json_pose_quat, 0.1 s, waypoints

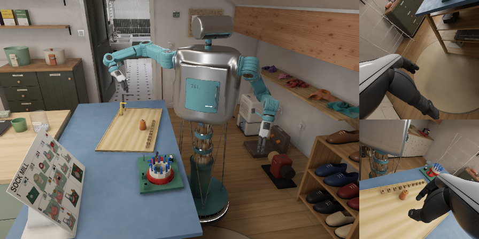R 93 -533 252, -17 13 -98, 60 80 1, 15, tips 15 26 125, 15 68 125, 6 44 74. L 192 366 89, -14 -3 -99, -99 -5 14, 96, tips 15 12 123, 21 -106 124, 4 -106 125. Base. Camera 1375 310 794, -84 -30 -45, -34 94 1
{"right": {"position": [0.093, -0.533, 0.252], "rotation": [0.102, -0.312, -0.944, -0.037], "gripper": 0.015, "thumb": [0.015, 0.026, 0.125], "index": [0.015, 0.068, 0.125], "middle": [0.006, 0.044, 0.074]}, "left": {"position": [0.192, 0.366, 0.089], "rotation": [0.062, 0.722, -0.688, -0.040], "gripper": 0.096, "thumb": [0.015, 0.012, 0.123], "index": [0.021, -0.106, 0.124], "middle": [0.004, -0.106, 0.125]}, "base": [0.000, 0.000, 0.000]}

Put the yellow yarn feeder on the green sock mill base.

{"right": {"position": [0.035, -0.616, 0.197], "rotation": [0.106, -0.528, -0.840, -0.066], "gripper": 0.016, "thumb": [0.015, 0.025, 0.125], "index": [0.015, 0.069, 0.125], "middle": [0.006, 0.044, 0.075]}, "left": {"rotation": [0.061, 0.722, -0.688, -0.040]}, "base": [0.000, 0.000, -0.001]}
